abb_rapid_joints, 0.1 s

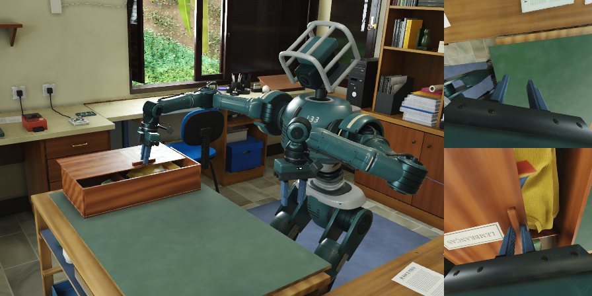R joints 97 67 -98 84 89 -79 17, 520 -444 138, 19 -1 -98, 0 100 -1, 14. L joints 92 61 -72 113 -81 108 124, 402 277 227, 0 0 -100, 94 -33 0, 38. Torso joints 345. Base. Camera 1230 1089 764, -55 -77 -32, -82 57 3
T_ROB_R: MoveAbsJ [97.4,67.4,-97.9,84.0,89.4,-78.8,16.5], vmax, fine, tool0;
T_ROB_R: g_MoveTo 13.5;
T_ROB_L: MoveAbsJ [91.9,61.5,-72.0,112.8,-81.2,107.7,123.5], vmax, fine, tool0;
T_ROB_L: g_MoveTo 38.4;
Set_torso [344.7];
Set_base [0.0,0.0,0.0];

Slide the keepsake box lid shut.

T_ROB_R: MoveAbsJ [97.1,66.1,-97.4,86.8,88.6,-79.2,20.7], vmax, fine, tool0;
T_ROB_R: g_MoveTo 8.0;
Set_base [0.1,-0.2,0.0];
